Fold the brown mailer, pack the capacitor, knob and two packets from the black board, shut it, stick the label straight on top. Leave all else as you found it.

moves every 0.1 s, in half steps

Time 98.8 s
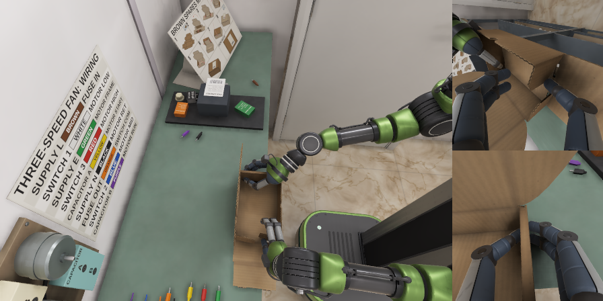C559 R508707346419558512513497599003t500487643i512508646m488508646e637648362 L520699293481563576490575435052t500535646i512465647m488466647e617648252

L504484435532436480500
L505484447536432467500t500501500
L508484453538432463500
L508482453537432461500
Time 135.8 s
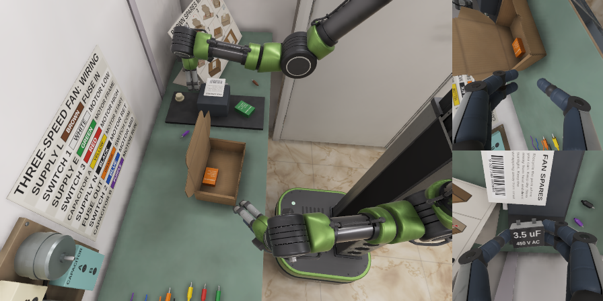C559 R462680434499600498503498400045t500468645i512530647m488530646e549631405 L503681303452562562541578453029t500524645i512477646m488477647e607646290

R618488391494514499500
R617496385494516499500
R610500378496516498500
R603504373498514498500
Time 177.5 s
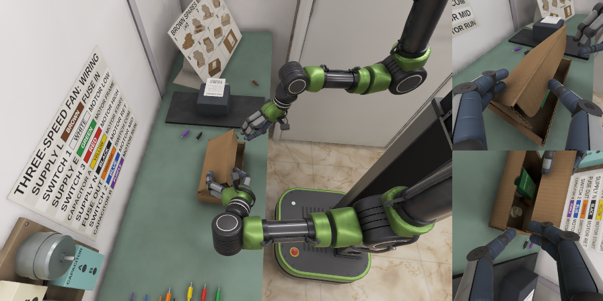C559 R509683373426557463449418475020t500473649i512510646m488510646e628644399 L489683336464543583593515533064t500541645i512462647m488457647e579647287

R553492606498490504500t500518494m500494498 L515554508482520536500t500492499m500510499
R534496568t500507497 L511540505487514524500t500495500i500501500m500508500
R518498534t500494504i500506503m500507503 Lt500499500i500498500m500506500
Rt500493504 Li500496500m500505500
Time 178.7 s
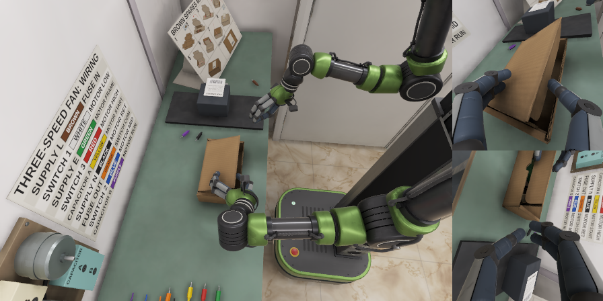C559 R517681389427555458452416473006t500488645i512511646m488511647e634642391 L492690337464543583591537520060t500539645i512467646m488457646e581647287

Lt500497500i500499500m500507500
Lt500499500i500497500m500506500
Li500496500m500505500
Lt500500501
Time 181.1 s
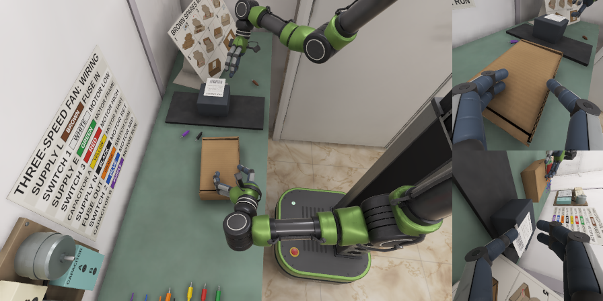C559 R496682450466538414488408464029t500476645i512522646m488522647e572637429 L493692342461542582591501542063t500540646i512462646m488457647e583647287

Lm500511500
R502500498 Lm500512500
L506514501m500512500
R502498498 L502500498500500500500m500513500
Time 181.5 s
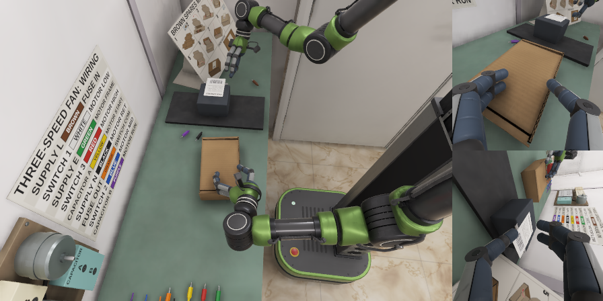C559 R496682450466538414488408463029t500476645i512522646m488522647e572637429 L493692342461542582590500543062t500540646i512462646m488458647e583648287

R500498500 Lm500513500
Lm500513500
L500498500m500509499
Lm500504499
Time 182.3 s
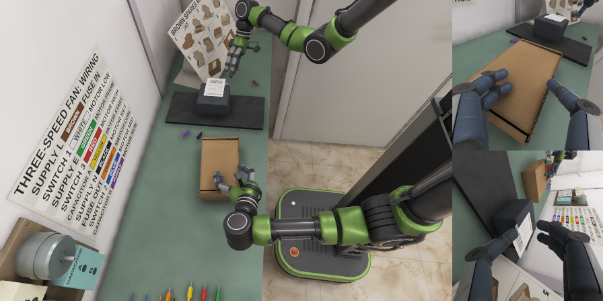C559 R496682450466538414488408464029t500476645i512522646m488522647e572637429 L494692342461543582590499543057t500540646i512462646m488469646e583648287

R462518549495488509500 Lm500490500
R446530555495484509500 Lm500491500
R438542534497488506500 Lm500491500
R442544507498492504500 Lm500491501
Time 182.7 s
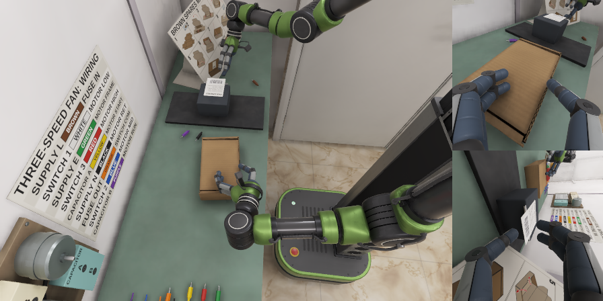C559 R489686458470533411495406467029t500476645i512522646m488522647e561626441 L495692343462543582590498543059t500540646i512462646m488465646e584648287

R463532492 Lm500490501
R483516490 Lm500489501
Lm500488501
Lm500487501
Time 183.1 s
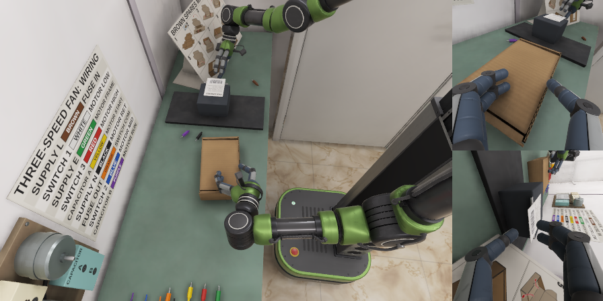C559 R484690457472533410496406467029t500476645i512522646m488522647e555619445 L495692343462543582590498543059t500540646i512462646m488465646e584648287

Lm500487501
Lm500486501
hold
Lm500485501
R501496494
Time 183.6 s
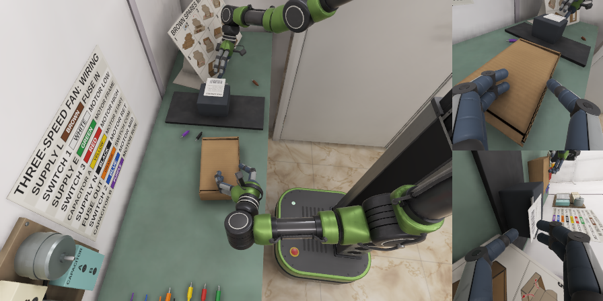C559 R484690457471533410496406466029t500476645i512522646m488522647e555619445 L495692343462543582590498543059t500540646i512462646m488464646e584648287

Lm500485501
Lm500484501
R501498494 Lm500484501
Lm500484501
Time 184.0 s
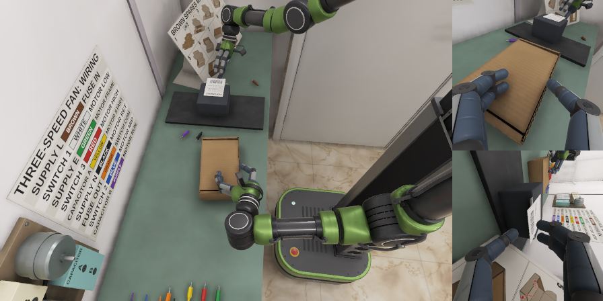C559 R484690457471533410496406466029t500476645i512522646m488522647e555620444 L495692343462543582590498543060t500540646i512462646m488463646e584648287

Lm500485501
Lm500484500
Rt500501500i500499500m500499500 Lt500499500i500501501m500488501
R496498486t500505500i500495500m500495500 L499494494t500495499i500505500m500502500
R490498469 L497466494500500498500m500504500
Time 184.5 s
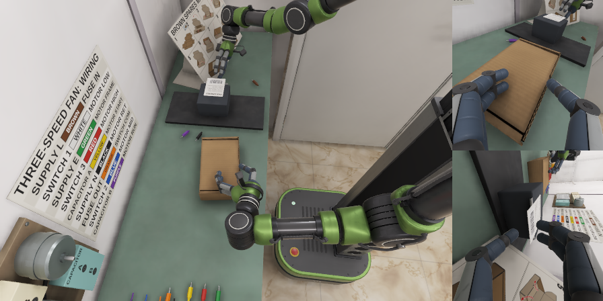C559 R484690456471533410496406466028t500477645i512522646m488522647e555621444 L495692342462543582590498543060t500539646i512462646m488462647e584648287

R487498455t500505500i500495500m500495500 L489448491496508517500t500499500i500501500m500501500
R490496453t500505500i500495500m500495500 L478444487489520544500t500492499i500506500m500508499
R496496464t500505500i500495500m500495500 L472456481482530569500t500484496i500512498m500514497
Rt500505500i500495500m500495500 L465468478478538581500t500496500i500503500m500503500
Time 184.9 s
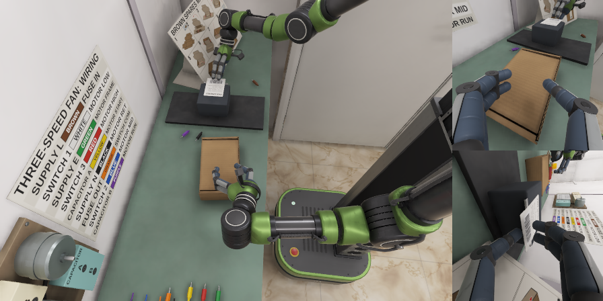C559 R482690449472534410496406466014t500484645i512515647m488515647e557625438 L492684341461540583592516536044t500530644i512469646m488469646e583648287

Rt500505500i500495500m500495500 L461476479476546583500t500504501i500498500
Rt500505500i500495500m500495500 L457480477474552584500i500494501
Rt500505500i500495500m500495500 L457482477473556580500
Rt500505500i500495500m500495500 L457480475473562576500
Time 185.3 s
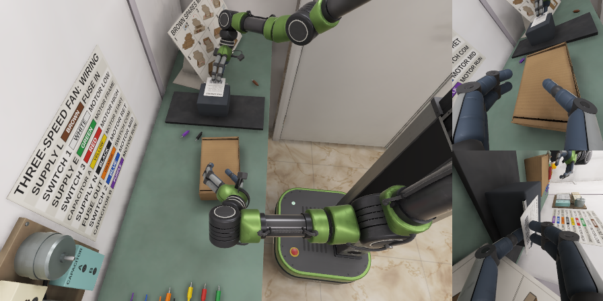C559 R482690449472533410496406466004t500489646i512511647m488510647e557626438 L486681338465535587582556511047t500533645i512468646m488468647e576647287

Rt500505500i500495500m500494500 L457480477470566572500
Rt500503499i500498499m500497499 L457478477470570566500
Rt500512493i500490495m500490495 L457480477467574562500
Rt500521487i500483491m500484491 L457478477467576558500
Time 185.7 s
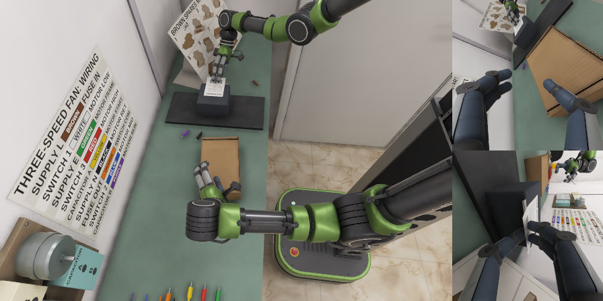C559 R482690449471533410496406466000t500493645i512507647m488507647e557626438 L478678334486540591546584470049t500534645i512467646m488468647e564644288

Rt500524484i500480489m500480489 L466482482473564546500
Rt500522486 L478488489483540528500
Ri500480490
L500496498497506504500
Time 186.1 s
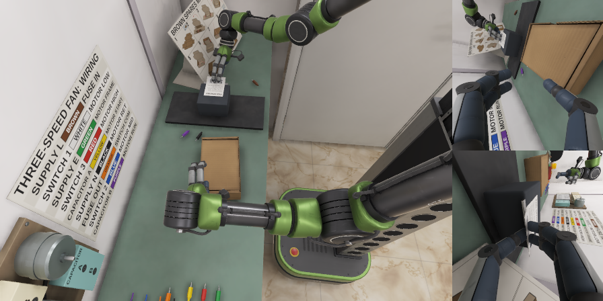C559 R482690449471533410496406466000t500495644i512507646m488506646e558626438 L474676332502549587518586452049t500534645i512467646m488467647e556642288

hold
L502498500
hold
R502492504
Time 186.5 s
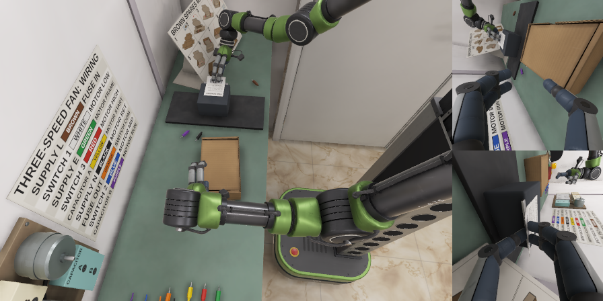C559 R482690449471533410496406466000t500495644i512507646m488506646e558626438 L474676332503550587517585451049t500534645i512467646m488467647e555642289

R501480512502502500500
R503462524
R504442534
R509428527504504498500
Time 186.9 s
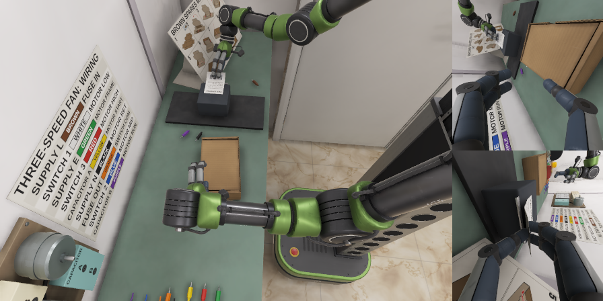C559 R482685452471534411496406466000t500495643i512506646m488506646e558626438 L474676332503549587517585451049t500534645i512467646m488467647e555642289

R513414510507512495500
R521424473515524490500
R526446430523536487500t500521488m500480489
R529470394528544482500
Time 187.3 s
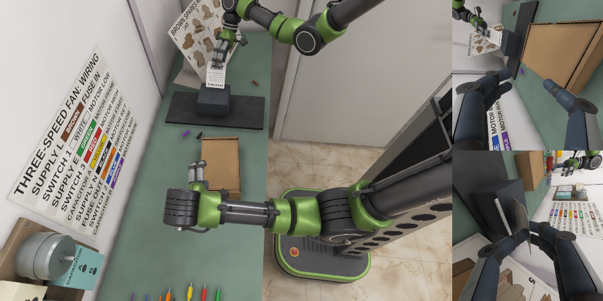C559 R483675452465540415489409461000t500495643i512506646m488506646e566634430 L474676332503550587517585451049t500534645i512467646m488467647e556642289

R534482367528552479500
R536486351525558473500
R537490342521560471500
R537492338519560474500
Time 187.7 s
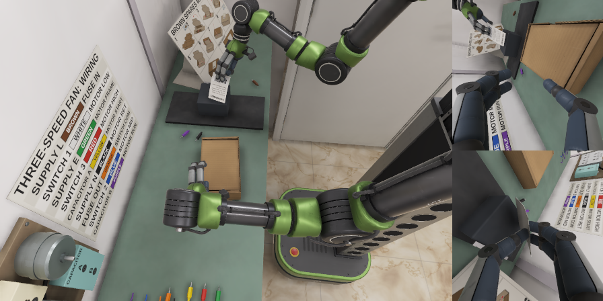C559 R488672432450558436465418454000t500495643i512506646m488506646e582645410 L474676332503549587517585451049t500534645i512467646m488467647e555642289

R533494341520560479500
R530498345521560487500
R520502352518560500500
R513506357518560514500
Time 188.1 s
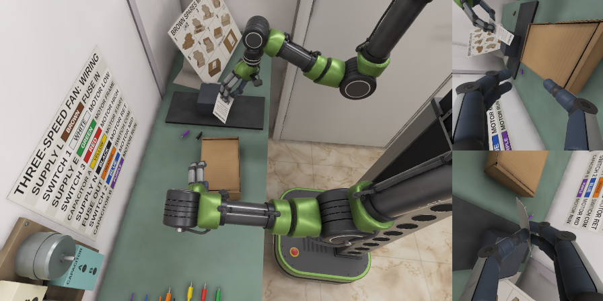C559 R492672404438571467440429462000t500495643i512506646m488506646e597648398 L474676332503549587517585451049t500534645i512467646m488467647e555642289

R507510362515558524500
R505512362510554531500
R503512363502552536500
R502514363497550541500
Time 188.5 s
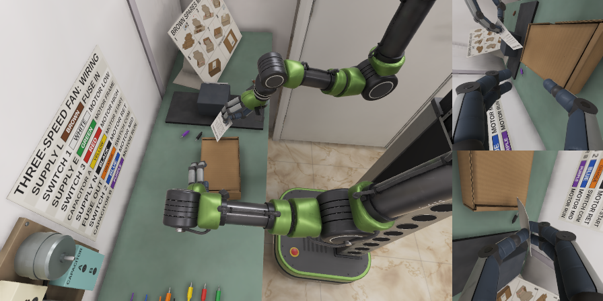C559 R492674385424564492440425473000t500495643i512506646m488506646e608648398 L474676332503549587517585451049t500534645i512467646m488467647e555642289

R500516363489548544500
R500520367485544544500
R505534391484536536500t500520489i500480489m500479489
R508548420485526528500
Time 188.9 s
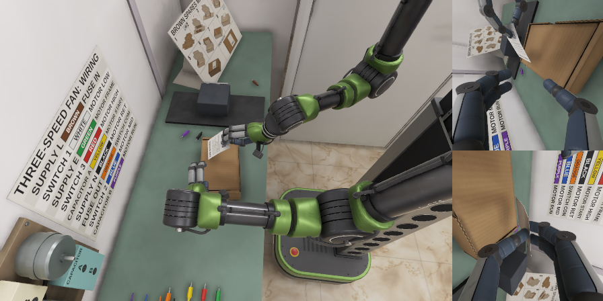C559 R492676364411545512454412491000t500495643i512506646m488506646e606648400 L474676332503549587517585451049t500534645i512467646m488467647e555642289

R511560454
R511560478
R509544493
R506526499
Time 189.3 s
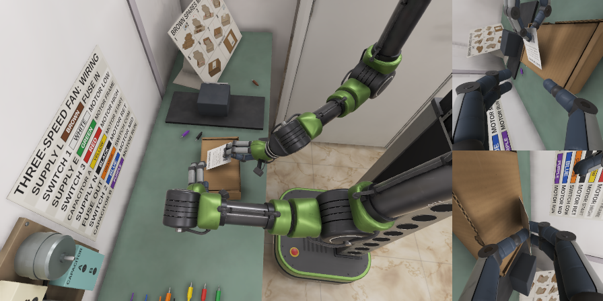C559 R493685356409537518462407499000t500495644i512506646m488506646e605648400 L474676332503549587517585451049t500534645i512467646m488467647e555642289

hold
hold
hold
hold
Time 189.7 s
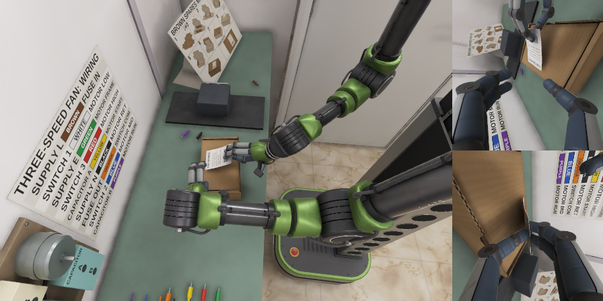C559 R493687356409537518462407500000t500495644i512506646m488506646e605648400 L474676332503549587517585451049t500534645i512467646m488467647e555642289

hold
hold
R502498502
R502498504
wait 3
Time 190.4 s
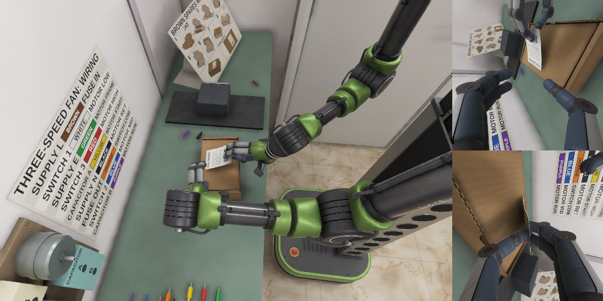C559 R493687356409537518462407500000t500495644i512506646m488506646e606648400 L474676332503549587517585451049t500534645i512467646m488467647e555642289

L504506534
L504514570
R500500500 L506520598
L507524608
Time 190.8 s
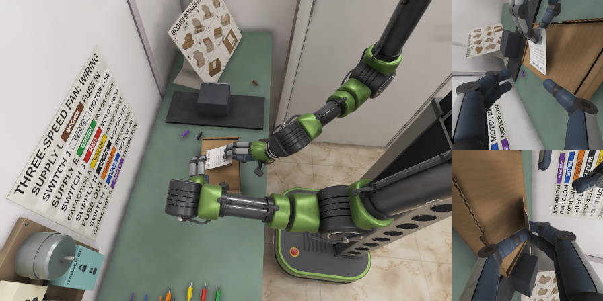C559 R493687356409537518462407500000t500495644i512506646m488506646e606648400 L474677338503549587517585451049t500534645i512467646m488467647e555641291

L507528604500502500500
L506534596
R502498500t500519490m500479488 L504540570
L505546544
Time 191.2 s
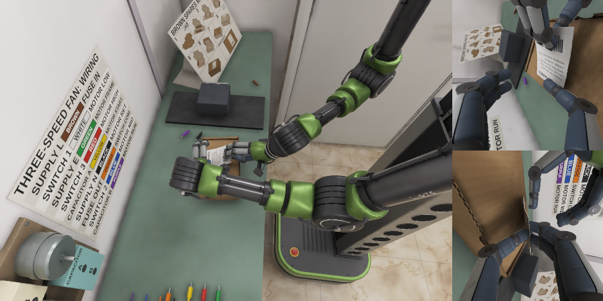C559 R493687357409537518462407500000t500495644i512506646m488506646e605648400 L474683356504549587517585451049t500534645i512467646m488467647e554640296

L505544522
L505538509
L504528502
Lt500507501
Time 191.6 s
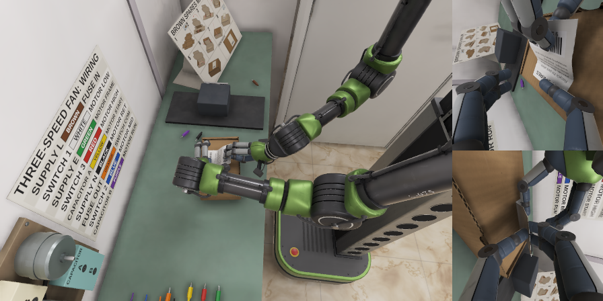C559 R493688356409537518462407499000t500494644i512506646m488506646e605648400 L475688358504550587517585451041t500526644i512467646m488467647e553640297

Lt500511502
Lt500513502
Lt500515502
Lt500517502
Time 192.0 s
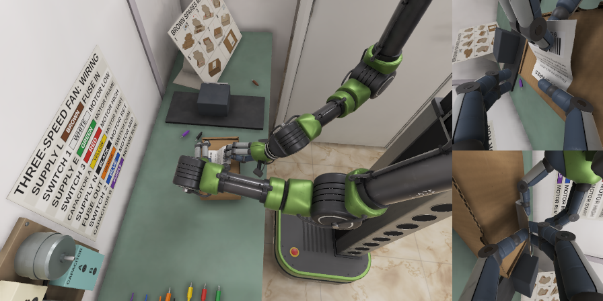C559 R493688356409537518462407500000t500494644i512506646m488505646e605648399 L475689358504551586517585449040t500525644i512467646m488468647e553640297

Lt500519502
Lt500521502
Lt500523502
R500500500 Lt500524502
Lt500525502
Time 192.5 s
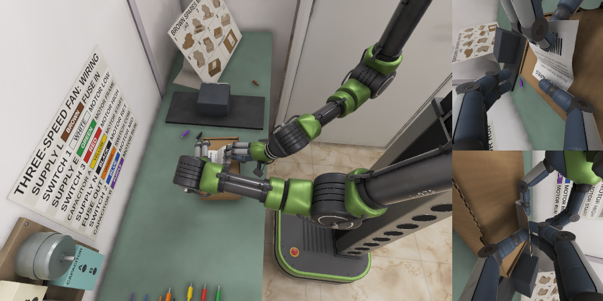C559 R493688356409537518462407500000t500494644i512506646m488506646e605648399 L475688358503550586517585450042t500526644i512467646m488467647e553640297

Lt500527502
Lt500528502
Lt500529501
R500500500 Lt500530501
Lt500532501
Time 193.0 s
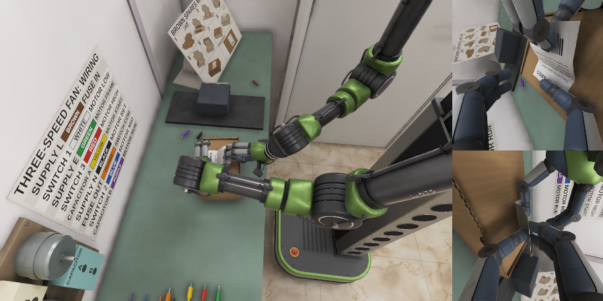C559 R493688356409537518462407500000t500494644i512506646m488506646e605648399 L475688358503550587516585450043t500528644i512467646m488467647e553640297

Lt500533501
Lt500534500
Lt500534500
L504520500t500535499
Lt500536499
Lt500537499
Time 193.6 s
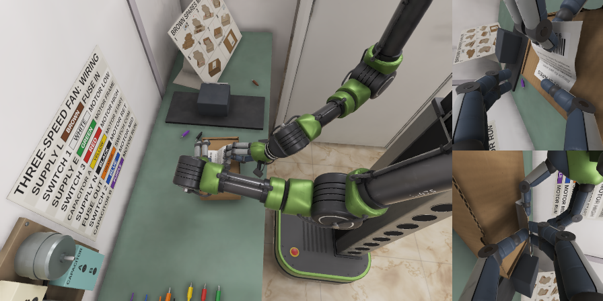C559 R493688356409537518462407500000t500494644i512506646m488506646e605648399 L475687358503549587516585451045t500530645i512467646m488467647e553640297

Rt500517491i500483490m500482489 Lt500537498
Rt500507497i500493497m500492497
Rt500499500i500501500m500501500
Rt500498500i500502500m500502500
Rt500497500i500503500m500503500
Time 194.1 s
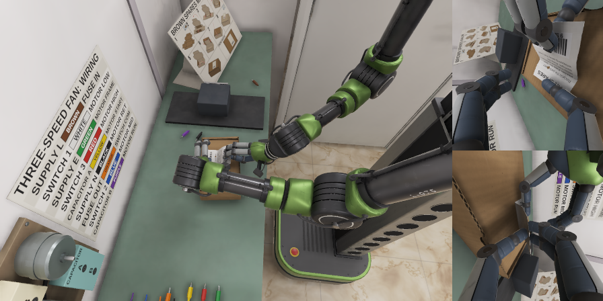C559 R493688356409537518462407500000t500493644i512507646m488507646e605648399 L475687359503549587516586451046t500531645i512467646m488467647e553640297

R498502500t500496500i500504500m500504500
Rt500489500i500509500m500510500
Rt500487501i500509500
Rt500487501
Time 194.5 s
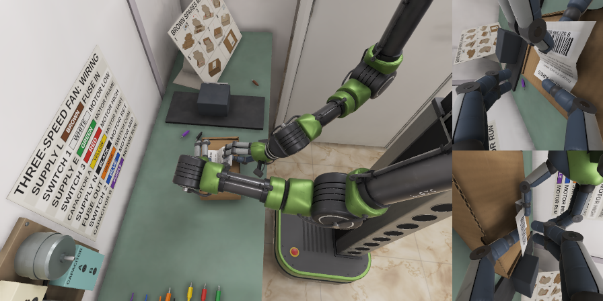C559 R493688356409537517462407500013t500484644i512514646m488514646e605648399 L475687359503549587516586451047t500531645i512467646m488467647e553640297

Rt500491501
R500500500
R516498498
R540494495
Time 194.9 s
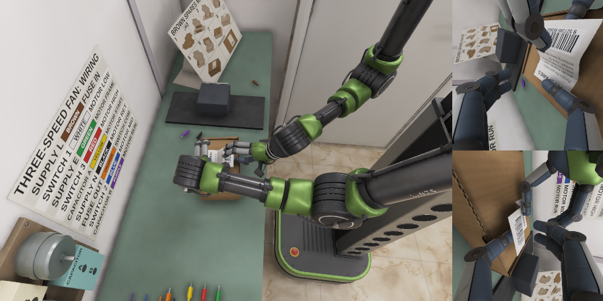C559 R494688356409537518462407500025t500475645i512517646m488517646e605648399 L475687359503549587516586451047t500531645i512467646m488467647e553640297

R555494491t500501500
R563496488t500503500
R551498492t500506500
hold
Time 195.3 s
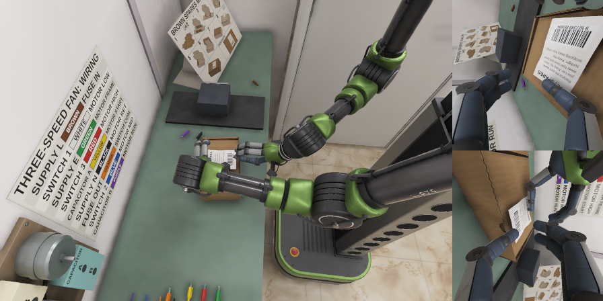C559 R503687355409537518462407500023t500477646i512517646m488517646e609647404 L475687359503549587516586451047t500532645i512467646m488467647e553640297

hold
hold
Rt500501500
hold
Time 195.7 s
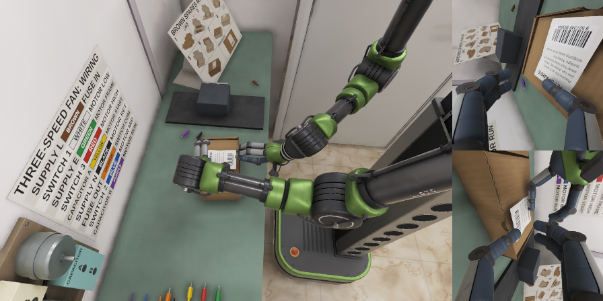C559 R504687355409537517462407500020t500481646i512517646m488517646e610647405 L474687359503549587516586451047t500532645i512467646m488467647e553640297

hold
hold
R498502498
R496504498
